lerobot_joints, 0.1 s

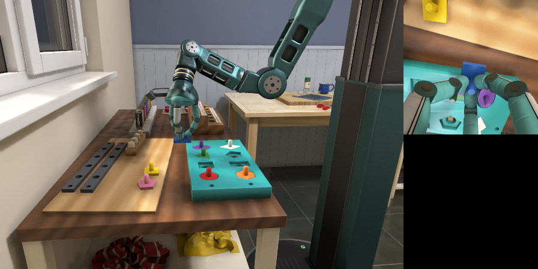R joints 6 17 99 39 -101 118, 489 26 900, 1 0 -100, -35 -94 0, 9, tips 0 -12 152, 12 7 152, -11 6 152. Torso joints 725. Base. Camera 517 827 1154, -10 -95 -31, -99 11 1
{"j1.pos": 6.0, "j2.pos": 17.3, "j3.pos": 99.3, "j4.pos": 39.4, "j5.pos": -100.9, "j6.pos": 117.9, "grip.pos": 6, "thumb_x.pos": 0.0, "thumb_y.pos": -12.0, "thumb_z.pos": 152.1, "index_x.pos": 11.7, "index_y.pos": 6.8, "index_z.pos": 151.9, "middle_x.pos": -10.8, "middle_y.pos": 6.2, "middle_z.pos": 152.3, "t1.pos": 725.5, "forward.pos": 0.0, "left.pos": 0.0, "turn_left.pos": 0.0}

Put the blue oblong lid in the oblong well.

{"j1.pos": 1.7, "j2.pos": 9.5, "j3.pos": 110.6, "j4.pos": 38.1, "j5.pos": -101.2, "j6.pos": 123.8, "grip.pos": 0, "thumb_x.pos": 0.0, "thumb_y.pos": -1.9, "thumb_z.pos": 147.2, "index_x.pos": -0.7, "index_y.pos": -0.2, "index_z.pos": 144.9, "middle_x.pos": 2.6, "middle_y.pos": -1.7, "middle_z.pos": 144.3, "t1.pos": 725.5, "forward.pos": 0.1, "left.pos": 0.0, "turn_left.pos": 0.0}
